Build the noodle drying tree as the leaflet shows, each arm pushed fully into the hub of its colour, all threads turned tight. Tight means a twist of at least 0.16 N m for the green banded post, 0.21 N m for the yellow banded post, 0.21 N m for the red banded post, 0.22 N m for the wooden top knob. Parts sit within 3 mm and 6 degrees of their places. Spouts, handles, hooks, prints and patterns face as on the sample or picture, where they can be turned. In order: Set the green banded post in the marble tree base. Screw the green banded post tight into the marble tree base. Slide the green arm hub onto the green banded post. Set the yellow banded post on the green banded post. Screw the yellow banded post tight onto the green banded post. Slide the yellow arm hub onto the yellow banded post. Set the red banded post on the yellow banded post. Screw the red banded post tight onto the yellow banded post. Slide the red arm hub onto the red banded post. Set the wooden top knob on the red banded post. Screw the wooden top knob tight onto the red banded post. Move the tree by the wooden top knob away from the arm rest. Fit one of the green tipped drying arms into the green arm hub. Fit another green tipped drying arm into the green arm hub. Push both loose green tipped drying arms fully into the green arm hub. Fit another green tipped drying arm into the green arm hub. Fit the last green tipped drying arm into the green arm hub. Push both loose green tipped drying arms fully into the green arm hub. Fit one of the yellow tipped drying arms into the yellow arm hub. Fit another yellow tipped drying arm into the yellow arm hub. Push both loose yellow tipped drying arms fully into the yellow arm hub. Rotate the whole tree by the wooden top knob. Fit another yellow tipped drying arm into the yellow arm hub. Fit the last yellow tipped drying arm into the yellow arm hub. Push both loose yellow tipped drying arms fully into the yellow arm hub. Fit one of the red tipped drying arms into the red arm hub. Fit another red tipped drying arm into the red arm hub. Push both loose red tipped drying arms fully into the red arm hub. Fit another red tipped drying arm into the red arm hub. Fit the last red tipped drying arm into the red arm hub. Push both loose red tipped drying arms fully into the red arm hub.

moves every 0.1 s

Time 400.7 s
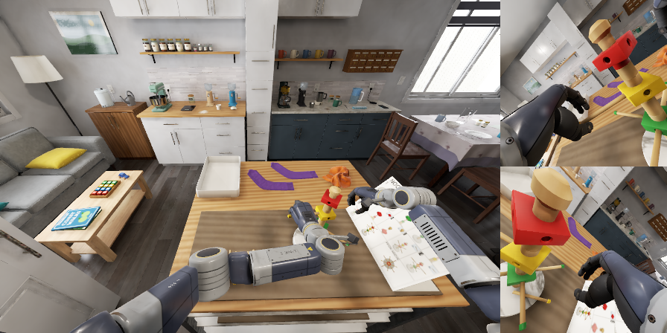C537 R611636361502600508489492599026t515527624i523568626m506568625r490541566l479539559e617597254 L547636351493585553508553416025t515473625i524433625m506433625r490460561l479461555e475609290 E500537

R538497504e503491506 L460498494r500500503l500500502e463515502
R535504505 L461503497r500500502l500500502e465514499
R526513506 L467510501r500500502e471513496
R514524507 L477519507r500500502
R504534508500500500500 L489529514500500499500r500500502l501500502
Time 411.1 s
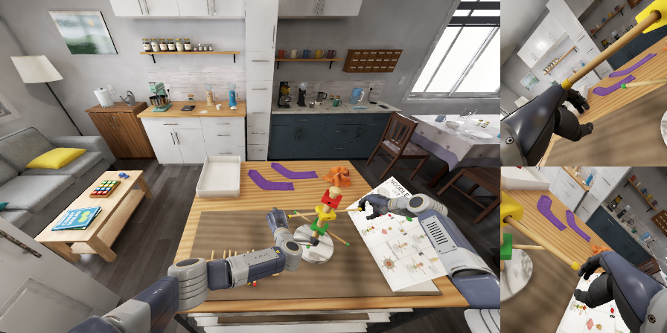C537 R627652364499600508487491599026t515526625i524567625m507567625r490541563l478540558e613601259 L530661363494585553509553416026t515473625i524433625m506433625r490460566l479461559e461618287 E500537

R497535499r500500502l500500501e491511505
R497526499r500500502e493507505
R498513499e495504504
R499503499r500499501l501499501e498501502
Rr500499501e500499501
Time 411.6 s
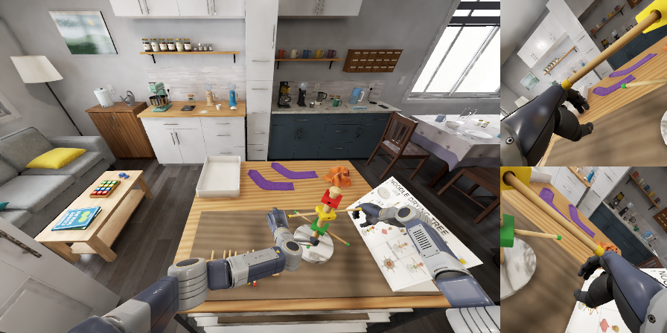C537 R626664364499600509488491599026t515526625i524567625m507567625r490541565l478540559e610605260 L530661362494585553509553416026t515473625i524433625m506433625r490460566l479461559e461618287 E500537

R498498498500501500500
hold
R499499499
hold
hold
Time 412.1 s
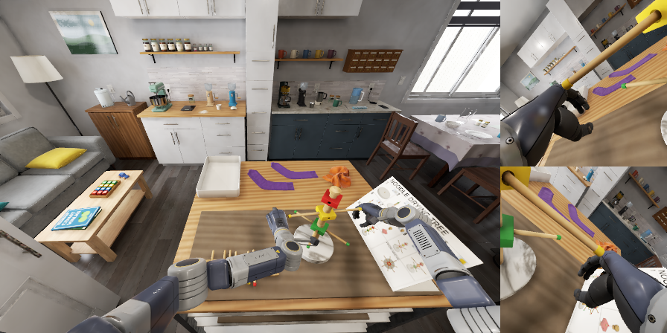C537 R626664364499600508489491599026t515526625i524567625m507567625r490540566l479539560e610605260 L530661362494585553509553416026t515473625i524433625m506433625r490460566l479461559e461618287 E500537

hold
hold
R494499498 L503499499500499500500
R489499497 L508499499
R489499497 L508499499
R491499497 L506499500
